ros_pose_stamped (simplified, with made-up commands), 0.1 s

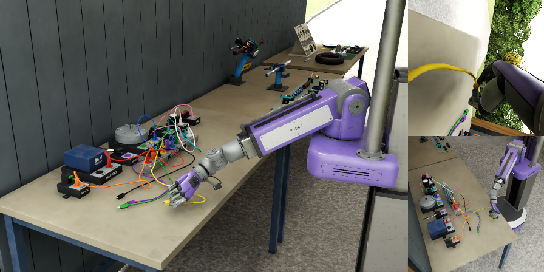R 588 330 38, 78 20 -59, -19 98 7, 0, tips 17 36 104, 19 60 104, 7 33 71, -8 29 64, -17 31 57. Base. Camera 87 1556 805, 27 -89 -37, -95 -30 1
pose: {position: {x: 0.5884, y: 0.3303, z: 0.0379}, orientation: {x: -0.070, y: 0.888, z: 0.076, w: 0.447}}
gripper: {position: 0.0000}
thumb: {thumb_x: 0.0169, thumb_y: 0.0356, thumb_z: 0.1043}
index: {index_x: 0.0186, index_y: 0.0599, index_z: 0.1039}
middle: {middle_x: 0.0068, middle_y: 0.0326, middle_z: 0.0705}
ring: {ring_x: -0.0077, ring_y: 0.0291, ring_z: 0.0641}
little: {little_x: -0.0172, little_y: 0.0309, little_z: 0.0566}
base: {forward: 0.0000, left: 0.0000, turn_left: 0.000}

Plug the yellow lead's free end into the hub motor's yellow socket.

pose: {position: {x: 0.5886, y: 0.3311, z: 0.0381}, orientation: {x: -0.070, y: 0.888, z: 0.076, w: 0.447}}
thumb: {thumb_x: 0.0179, thumb_y: 0.0465, thumb_z: 0.0965}
index: {index_x: 0.0209, index_y: 0.0514, index_z: 0.0998}
middle: {middle_x: 0.0068, middle_y: 0.0326, middle_z: 0.0697}
ring: {ring_x: -0.0078, ring_y: 0.0293, ring_z: 0.0630}
little: {little_x: -0.0167, little_y: 0.0309, little_z: 0.0571}
base: {forward: 0.0000, left: -0.0001, turn_left: 0.000}
